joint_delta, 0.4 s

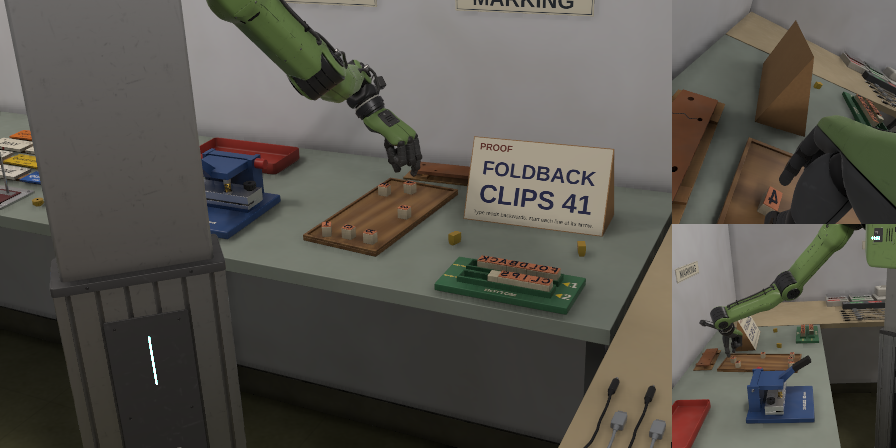R joints 20 36 48 -94 131, 355 -583 61, 4 -12 -99, -85 -52 3, 17, tips 15 25 124, 15 69 125, 6 43 74, -10 40 66. Torso joints 853. Base. Camera -1528 -20 813, 89 -19 -41, -24 -97 -6

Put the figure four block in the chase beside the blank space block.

R460501530527542501t500500500i500499500m500500500r500500500 B500500500
